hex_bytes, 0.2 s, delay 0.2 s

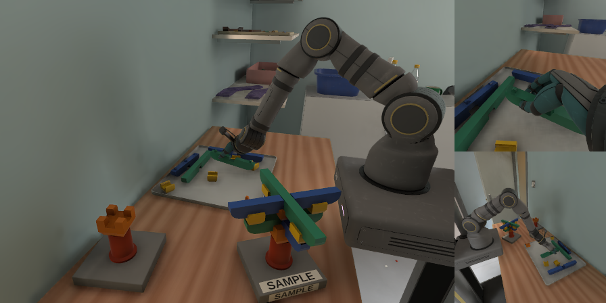R -11 425 888, -63 74 23, 35 0 94, 15, tips 13 26 104, 17 54 105, 3 54 105. Base. Camera 492, 1 42 91, 100 -2 0

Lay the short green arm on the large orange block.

8EB6A87E18429A67D4FD4800800800800800800800800800800800800
